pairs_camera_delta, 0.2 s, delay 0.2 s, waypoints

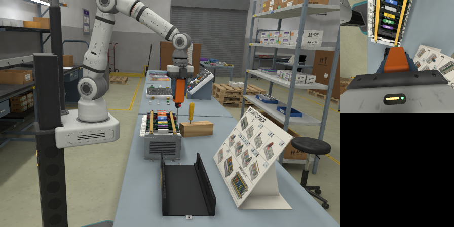R 39 -92 1272, -5 96 26, 93 -5 36, 42. Base. Camera 549, 5 -97 -26

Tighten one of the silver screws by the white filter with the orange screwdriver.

position x=-7 y=+5 z=-13 rotation rx=-0.4 ry=+0.4 rz=+0.3 grip=-10 | base forward=+1 left=+0 turn_left=+0.0
